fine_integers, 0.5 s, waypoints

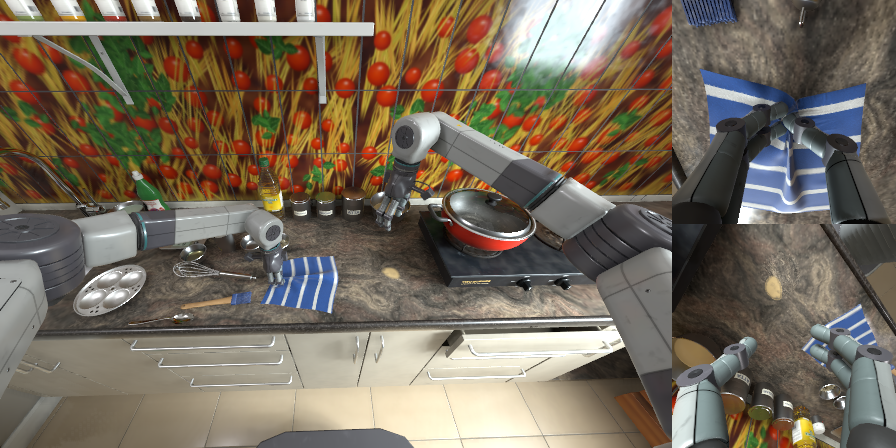R 608 -175 249, 0 4 -100, -73 69 2, 56, tips 0 -37 146, 12 36 147, -12 36 147. L 572 175 18, 0 1 -100, 100 -2 0, 0, tips 0 8 146, 12 -4 147, -12 -4 147. Camera 128 -3 657, 75 -2 -67, -3 -100 0
60781,-17464,24858,-12363,28697,526,5596,0,-3741,14603,1151,3553,14683,-1151,3577,14655,57226,17533,1785,-22420,-21936,-50,0,0,767,14590,1151,-402,14707,-1152,-355,14664

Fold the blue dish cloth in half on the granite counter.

58971,-8976,16425,-17036,26257,331,5597,0,-3767,14599,1151,3524,14676,-1151,3655,14643,57182,17624,1585,-22405,-21922,-55,0,0,-1525,13307,1151,1389,13816,-1152,1313,13784
